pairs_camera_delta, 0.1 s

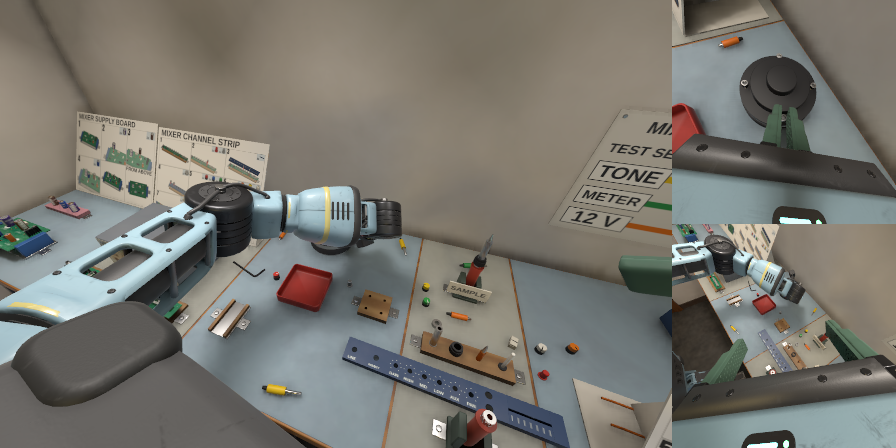R 214 -9 159, -39 6 92, 71 -61 34, 110. L 23 26 725, -37 16 92, 87 -30 40, 9. Base. Head 30 38. Camera 537, 0 -79 -62

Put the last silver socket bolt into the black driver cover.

R: position x=+0 y=+0 z=+0 | L: position x=-1 y=+1 z=+1 grip=+15 | base forward=+0 left=+0 turn_left=+0.0 | head pan=-0.1 tilt=+0.0
